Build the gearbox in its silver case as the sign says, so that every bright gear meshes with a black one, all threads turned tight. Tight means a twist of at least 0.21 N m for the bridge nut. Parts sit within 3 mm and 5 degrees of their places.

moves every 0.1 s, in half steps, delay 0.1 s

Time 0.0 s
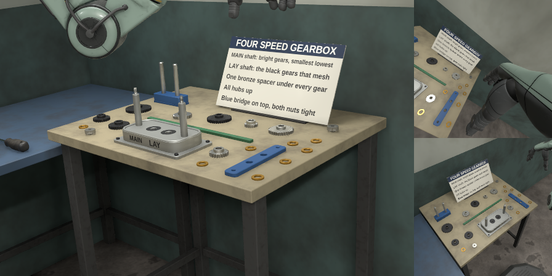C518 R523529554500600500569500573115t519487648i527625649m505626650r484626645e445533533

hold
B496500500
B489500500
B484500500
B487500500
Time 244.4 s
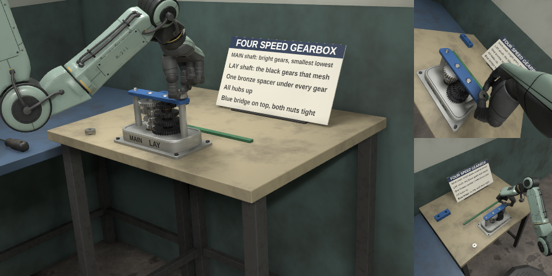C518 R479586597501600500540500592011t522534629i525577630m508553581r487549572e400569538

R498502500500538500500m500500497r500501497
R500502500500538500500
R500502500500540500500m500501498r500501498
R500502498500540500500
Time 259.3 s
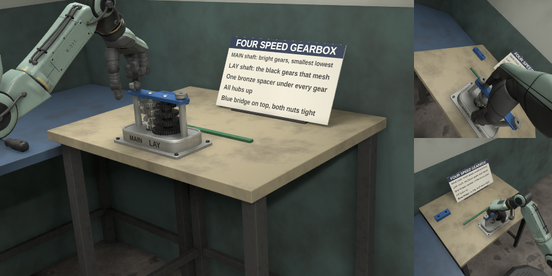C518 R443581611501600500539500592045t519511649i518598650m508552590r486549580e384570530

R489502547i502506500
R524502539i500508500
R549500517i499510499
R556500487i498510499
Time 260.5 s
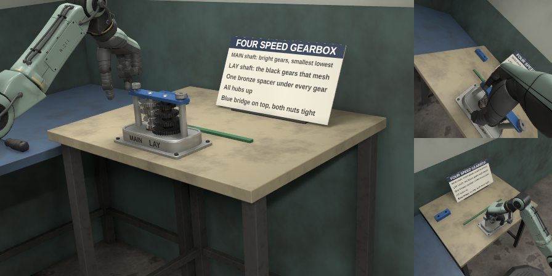C518 R438581615500600500538500592043t519511649i520593650m508552590r486549580e385570531

R550500519i499512500
R558500488i497512499
R552500461i494507499
R515500453i496495500
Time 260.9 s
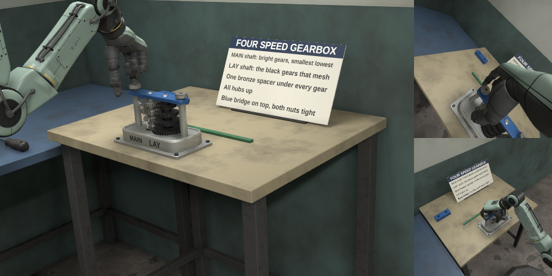C518 R444581618500600500536500593051t519511649i522611650m508552590r486549580e389570535

R477498464i499494500
R453500491i500495500
R450500517i502495500
R462502540i502501501
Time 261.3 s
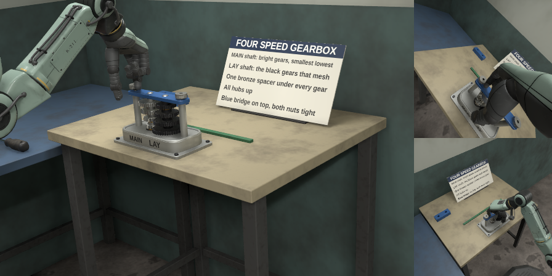C518 R443581610501600500539500592046t519511649i518600649m508552590r486549580e384570530

R489502549
R522502538i501508501
R550502519i499511500
R558500488i497512499
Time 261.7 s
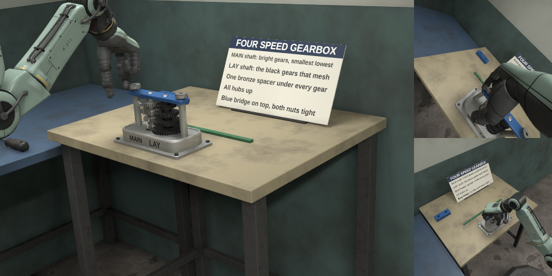C518 R439581618500600500537500593044t519511649i522594651m508552590r486549580e387570532

R552500463i496507499
R517500453i497495500
R478500462i498493500
R453500491i498493500
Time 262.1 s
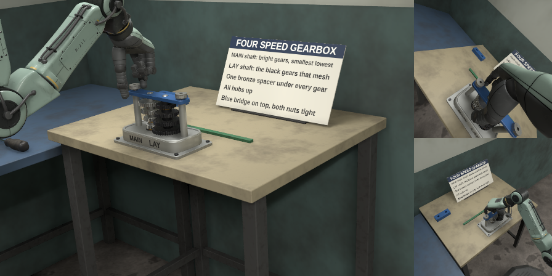C518 R447582613500600500537500593051t519511649i520609650m508552590r486549580e387570533

R450500517i500494500
R462502540
R489502549i501504500
R522502538i500508501
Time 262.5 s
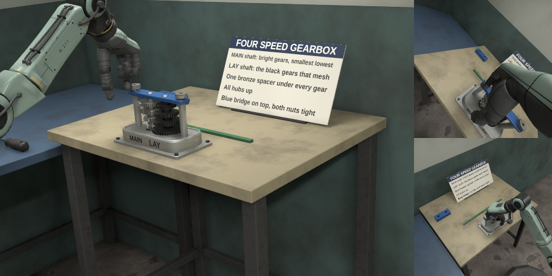C518 R438581614501600500539500592043t519511649i519594649m508552590r486549580e384570529

R550500519i499512501
R555500491i497513500
R551500469i494515499
R533500469i494498499
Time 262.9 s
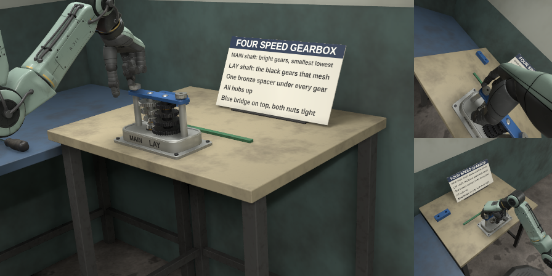C518 R444582618500600500536500593053t519511649i522613649m508552590r486549580e388570534

Ri497492500
R496498500i500493500
Ri501494501
Ri502496501
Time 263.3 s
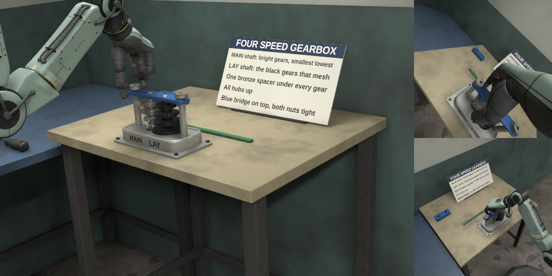C518 R447581614500600500538500593049t519511649i517606649m508552590r486549580e388570534

Ri503496501
R498500498
R492500495i502497500
R491500493i502496500
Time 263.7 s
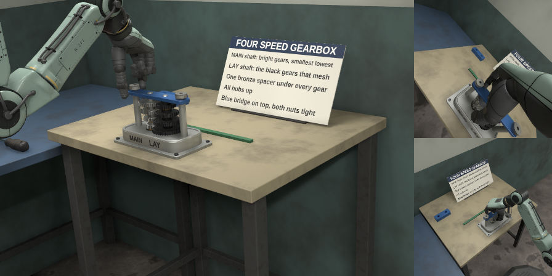C518 R447582614500600500538500592048t519511649i519604650m508552590r486549580e388570533

R491502491
R489500489
R487500491i502494500
R486500495500498500500i503495500
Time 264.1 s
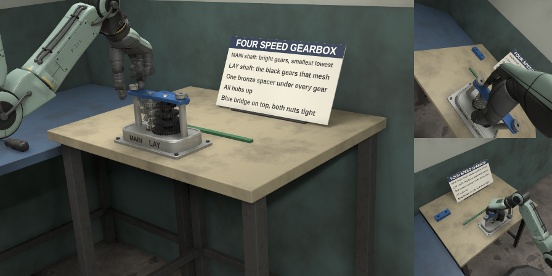C518 R446582612500600500539500592047t519511649i519602650m508552590r486549580e386570532

R486500497
R486502499i502500501
R486502499i502502501
R486502501i501504501
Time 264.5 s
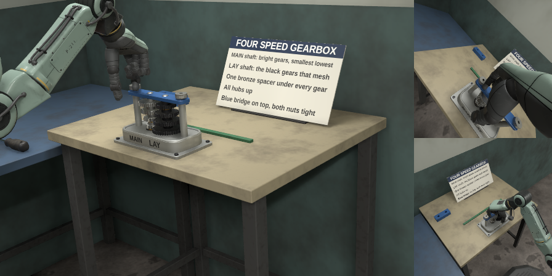C518 R444582611501600500539500592044t519511649i520596650m508552590r486549580e384570530

R487500505i501505500
R491500507i500506500
R491500507i500507500
R489500507i499508500
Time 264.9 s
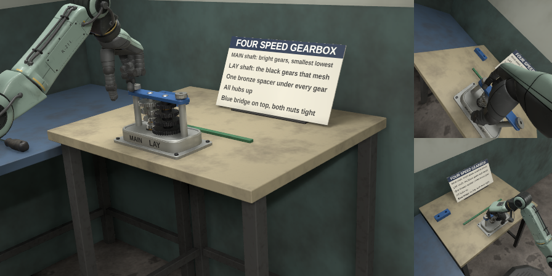C518 R441582611501600500538500592044t519511649i521596650m508552590r486549580e383570529

R491502509i499509500
R495502514
R497502514i500509499
R498502516i499511499
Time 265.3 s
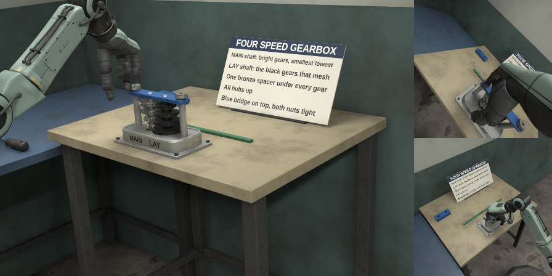C518 R439582612500600500538500592045t519511649i520597651m508552590r486549580e383570529

R500500516i499512499
R502500516i499514499
R506500517i498515499
R510500517i498516499
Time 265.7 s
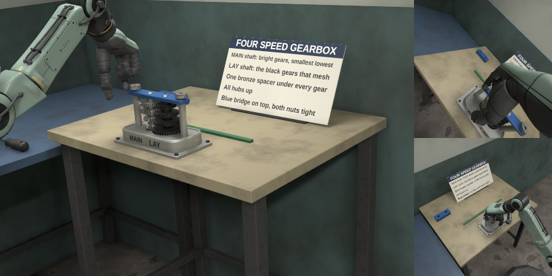C518 R437582615500600500538500593045t519511649i522597650m508552590r486549580e385570530

R515500516i496514499
R515500512
R515498508
R516498504i496499499
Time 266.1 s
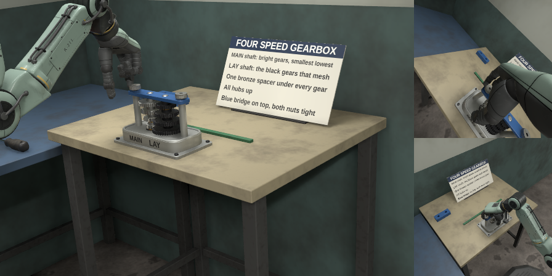C518 R439582618500600500537500593052t519511649i521612650m508552590r486549580e386570532

R514500501i497495500
R512500503i499492500
R512500501i500490501
R512500497i500489501
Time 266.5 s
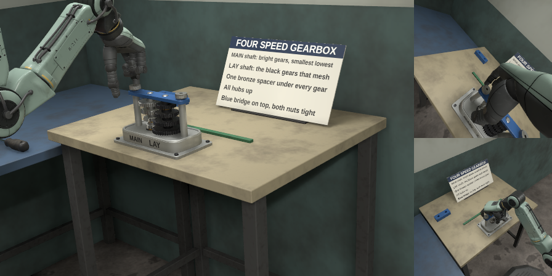C518 R442582619500600500538500593052t519511649i518611649m508552590r486549580e388570534

R513500495i500488501
R513500493i500487501
R511500491i500487500
R511500489i501486500
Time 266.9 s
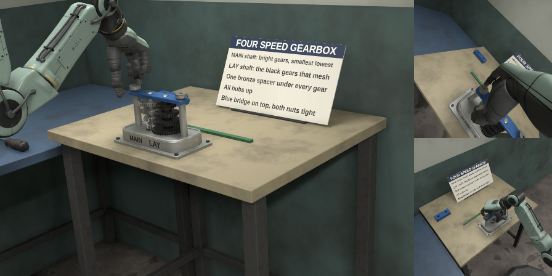C518 R444582619500600500538500593051t519511649i518609649m508552590r486549580e389570534

R507500487i501485500
R503500486i502485500
R499500486
R497500486i503486501
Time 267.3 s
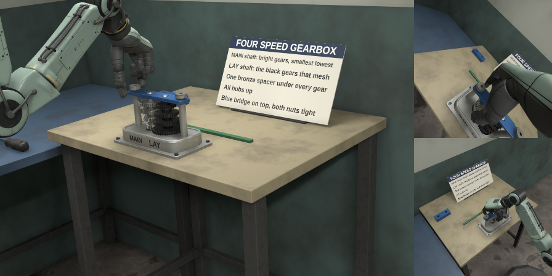C518 R447582617501600500539500592048t519511649i517604649m508552590r486549580e388570534

R497500486i503486501
R493500487i503488501
R491500489i503492500
R491500491i503496500
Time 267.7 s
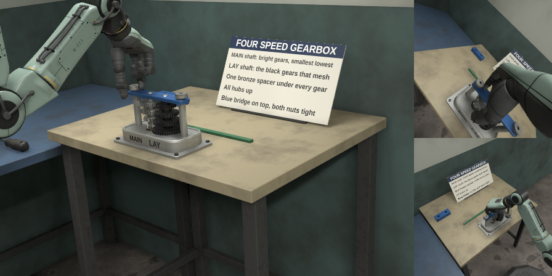C518 R447582614501600500539500592043t519511649i518595650m508552590r486549580e388570533

R491500491i502500500
R493500491i501505500
R493500493i501507500
R490500497i500507500
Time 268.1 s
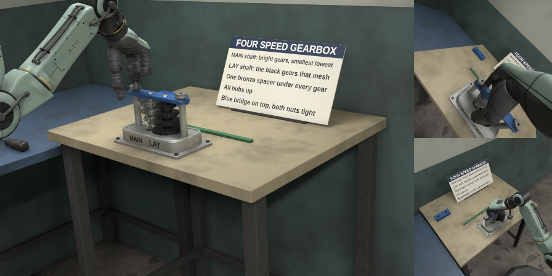C518 R445582612500600500538500592042t519511649i521592650m508552590r486549580e386570531

R488502497i500507500
R486502499i500508500
R486500501i501508500
R490500503i501508500
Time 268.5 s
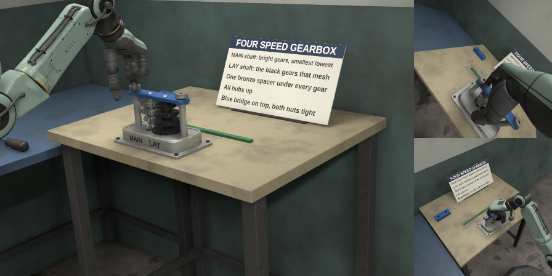C518 R443582611500600500539500592045t519511649i520597650m508552590r486549580e384570530

R491500507
R489500509i500508500
R489500509i500509500
R489502511i500510500
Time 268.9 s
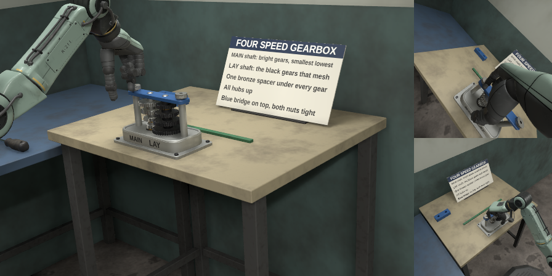C518 R440581611500600500539500592045t519511649i520598650m508552590r486549580e383570529

R493502513i500510500
R496502516i500511500
R498502518i500512500
R498502518i500514499
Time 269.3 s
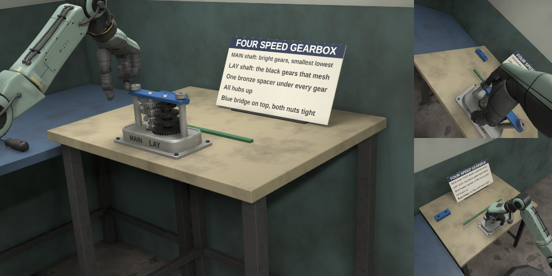C518 R439581612501600500538500592045t519511649i520597650m508552590r486549580e383570529

R500500518i500516499
R504500520i500518499
R500502502500500500500i500521499
Ri500524498
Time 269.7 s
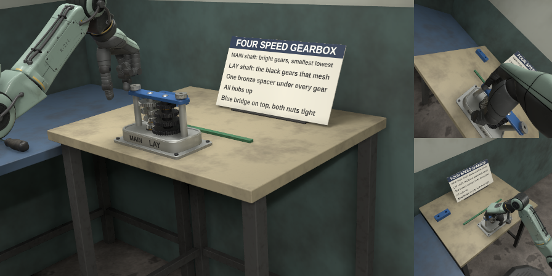C518 R438582614500600499539500592043t519511649i520593650m508552590r486549580e384570529

R502500504i499523498
hold
hold
Ri497517497
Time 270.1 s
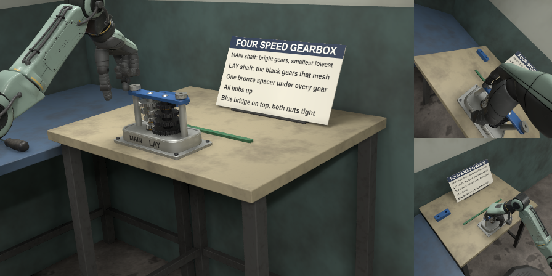C518 R437582613500600499538501592047t519511649i522602651m508552590r486549580e384570529

R507498507i497511498
R500494504502500498500t501503495i498500496
R494490501t501508487i498494490
R500484504t502510481i500490485
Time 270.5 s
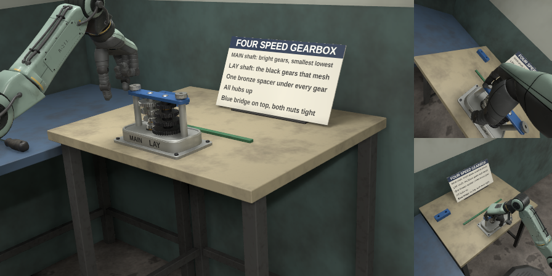C518 R437581613500600499537500593046t520512647i521602649m508552590r486549580e383570528

R507478511t502508486i502489485
R518484524502498500500t501505493i502491491
R527498533t501506498i501496496
R532504537500498500500t500503499i500497499
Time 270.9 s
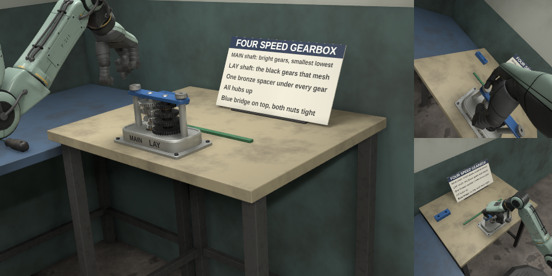C518 R438578616501600501537499593027t522524629i522588631m508552590r486549580e387570532

R533504535500498500500t500501500i500497500
R529508531i500498500
R523512526502498500500
R514518518t501504499i501496499m500500498r500500498
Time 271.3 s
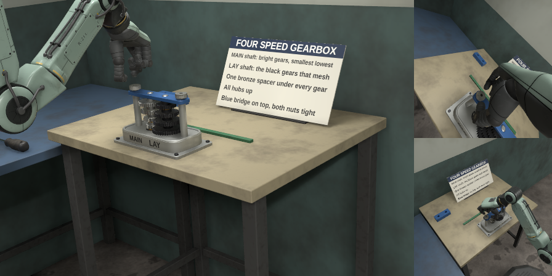C518 R446580625500600500536500593023t522527629i522585631m508552590r486549580e394570540

R505526507t500502500i500499500m500501500r500499500
R500526502i500501500m500500501r500500501
R500522500t500499500m500500501r500500501
R500514500
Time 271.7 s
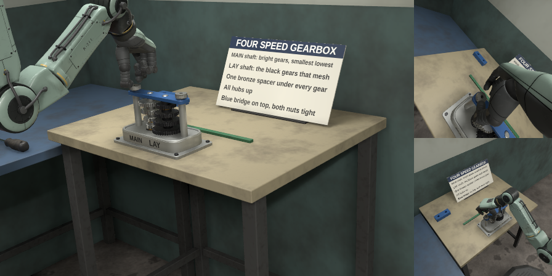C518 R447585626500600501535499594020t522529629i523584630m508552590r486548580e392570539

R500506500
hold
hold
R498498498t500501500i500499500
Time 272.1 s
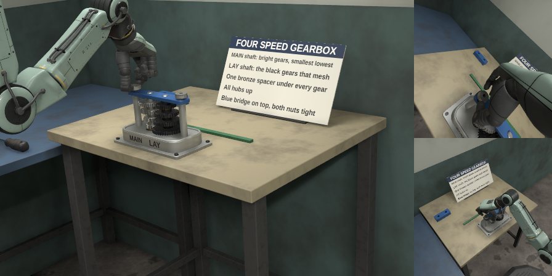C518 R447586626500600501535499594021t522528628i523585630m508552590r486548580e392570538

Rt500505500i500495500
Rt500508500i501492500
R500500500500504500500t500510500i501490500
R500500500500516500500t500504500i501495500
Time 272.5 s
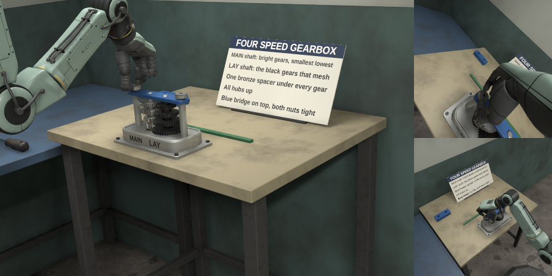C518 R447586626500600501536499593013t522534629i523578631m508552590r486548580e392570538

R500500500500530500500t500499498i500497498
R500502500500538500500t501506496i502491495m500500497r500500497
R500502500500538500500t502514494i503485492m500499496r500500496
R500500498500538500500t502516494i503484492m500500496
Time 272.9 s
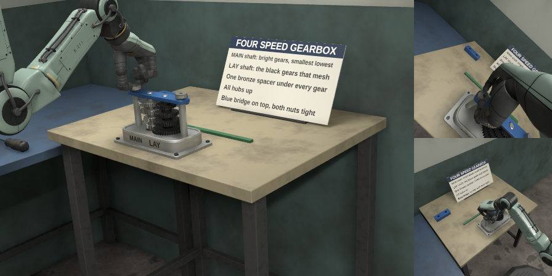C518 R447586626500600501556499583012t522533628i524577630m508552588r486548578e390570537

R500500498500538498500t503518493i503482492m500500496r500500497
R500500496500538498500m500500496r500500497
R500500496500538500500t504518492m500500496r500500497
R501502494498538500500i502481490m500500496r500501497
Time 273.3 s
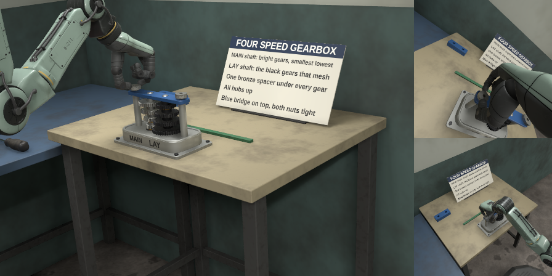C518 R447586626501600501577498563011t520535629i525577631m508552582r486548574e389570536

R501502494498536500500t505518492m500500496r500501497
R501502494500522500500
Ri503481490m500501497r500501497
R503502494
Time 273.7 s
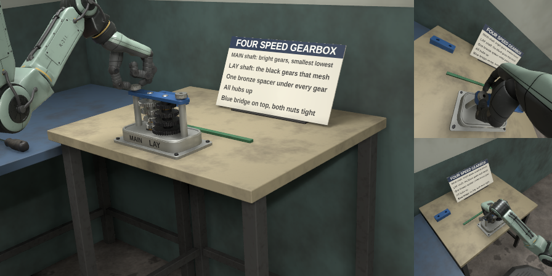C518 R447586626502600501588498547011t520535629i524577631m508553577r486550570e390570538

R503502494498502502500
Rt506518492m500501499r500502499
hold
R500500498500500500500
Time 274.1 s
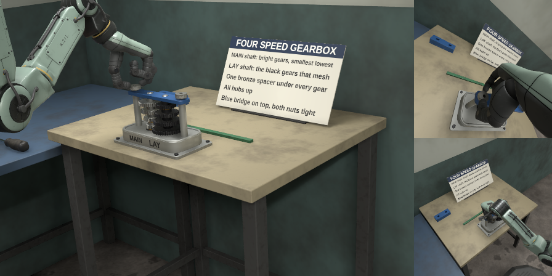C518 R447586626501600501588499547012t520535629i523577631m508554576r486551568e390570539

hold
hold
hold
R500500500500500500500
